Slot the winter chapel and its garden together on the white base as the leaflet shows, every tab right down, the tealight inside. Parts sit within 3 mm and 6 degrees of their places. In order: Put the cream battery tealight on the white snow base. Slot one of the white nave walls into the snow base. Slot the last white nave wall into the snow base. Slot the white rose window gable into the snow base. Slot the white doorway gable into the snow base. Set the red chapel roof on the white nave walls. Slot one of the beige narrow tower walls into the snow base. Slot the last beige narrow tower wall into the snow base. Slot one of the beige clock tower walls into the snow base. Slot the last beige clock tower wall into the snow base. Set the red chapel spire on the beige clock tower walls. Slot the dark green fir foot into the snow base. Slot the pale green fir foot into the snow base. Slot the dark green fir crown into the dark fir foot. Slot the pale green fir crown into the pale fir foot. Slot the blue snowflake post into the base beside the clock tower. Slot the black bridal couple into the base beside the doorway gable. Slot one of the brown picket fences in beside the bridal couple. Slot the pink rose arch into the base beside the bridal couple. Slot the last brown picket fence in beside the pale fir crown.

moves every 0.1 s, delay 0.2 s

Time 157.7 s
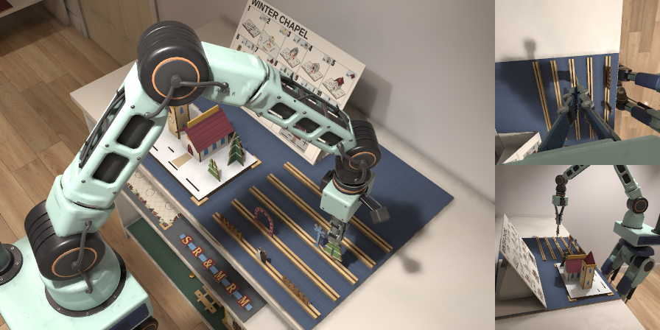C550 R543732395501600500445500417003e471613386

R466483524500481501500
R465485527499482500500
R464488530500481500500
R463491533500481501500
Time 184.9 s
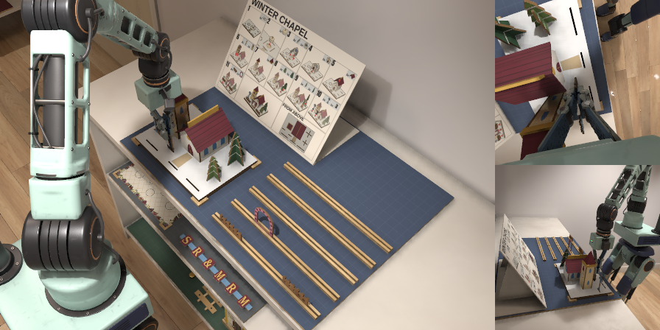C550 R446752484500600500425500433003e426621424

R499506501
R499506501
R500505501
R500503500
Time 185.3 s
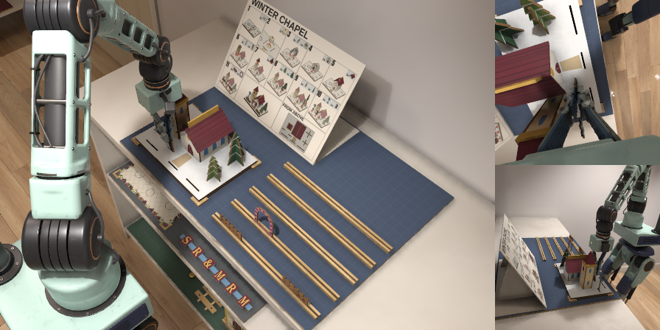C550 R446755484501600500425500433003e426623426

R500500500
hold
hold
hold
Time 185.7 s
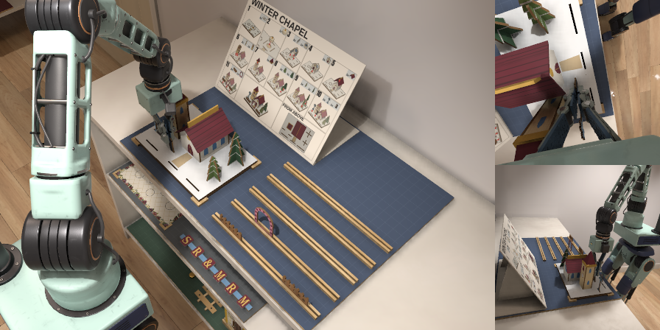C550 R446755484500600500425500433003e426623425

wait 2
R499500501500500500510
R499500501500500500507
R500500500
hold
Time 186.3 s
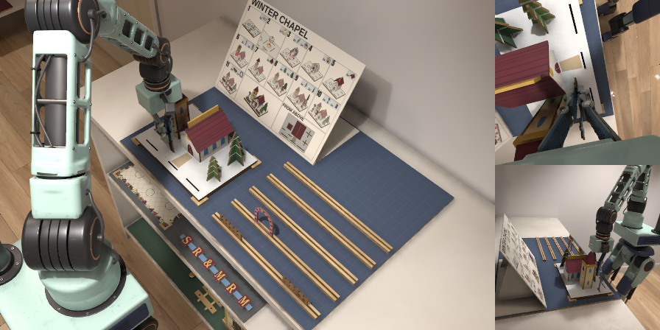C550 R446755484501600500425500433013e426623426

R500497500
R500489501
R500481500
R499477497
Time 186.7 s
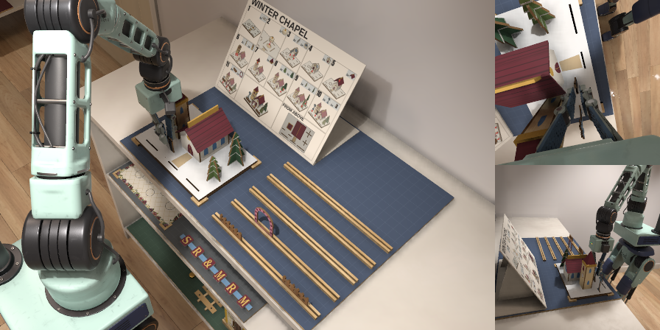C550 R446753484500600500425500433013e426622425

R499478490500500500509
R501482482
R505485474
R510489468
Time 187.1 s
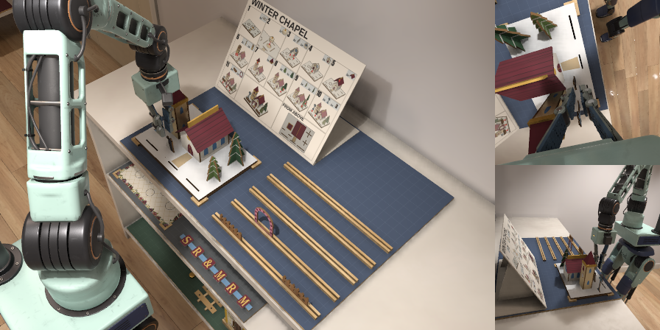C550 R446744480500600501425501433021e425615417

R515492464
R520497461
R525501459
R528504458
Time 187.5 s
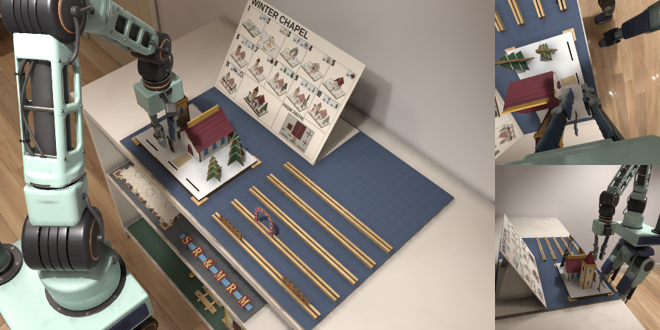C550 R452740464500600501425501433022e428608407

R531506457
R533509457
R534511459
R534512460
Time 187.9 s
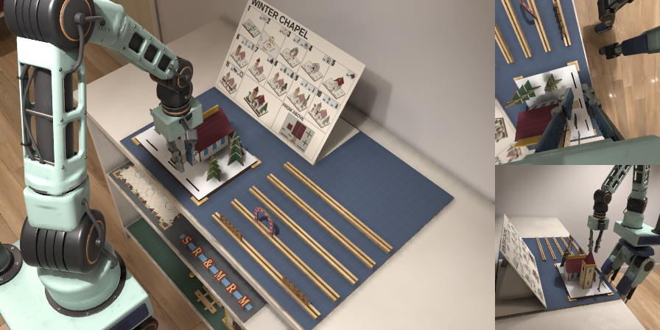C550 R465743446500600501425501433022e434605399

R533512462
R531513465
R529513468
R525512472
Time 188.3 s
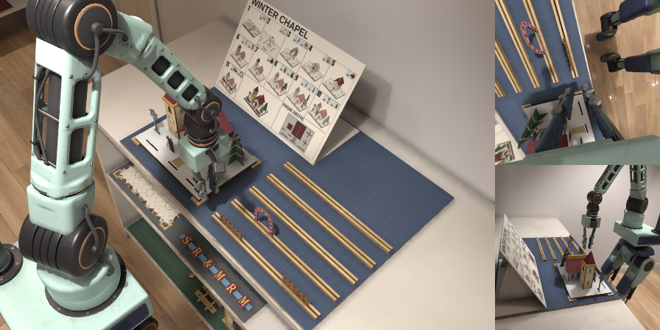C550 R479748429500600501425500433022e443605397

R520510478
R514508485
R509506490
hold
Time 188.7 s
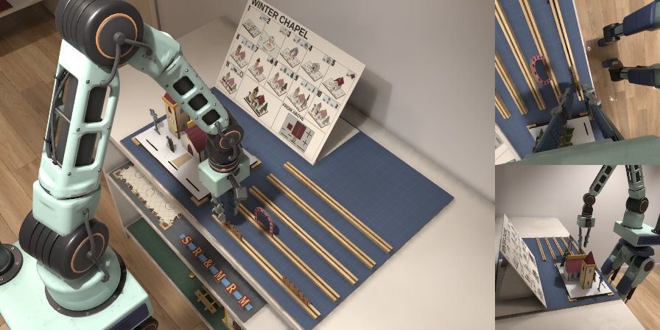C550 R489753419500600501425500434022e451607396

hold
hold
R500505500
R500510500499500500500
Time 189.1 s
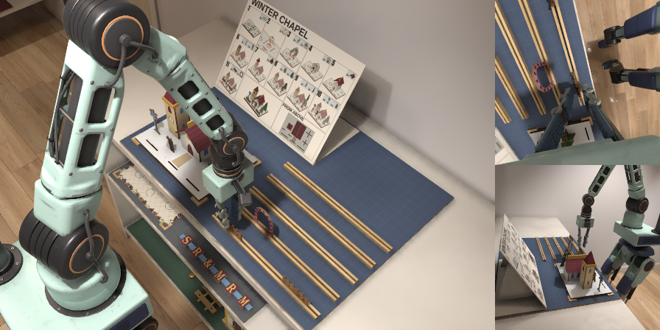C550 R489754418500600500425500433022e452608396

R500512500
R500512501
R500510500
R500506500
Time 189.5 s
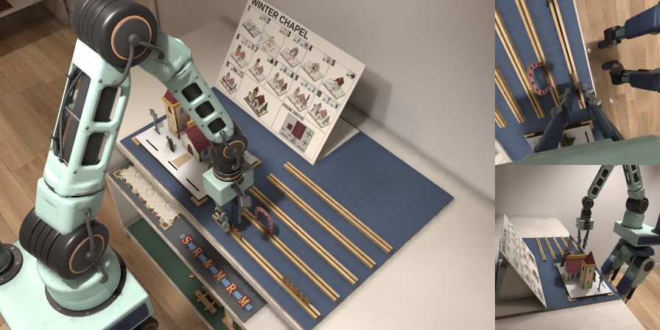C550 R489759418500600499425500434022e455610400

hold
hold
R500500501500500500478
hold
R500500500
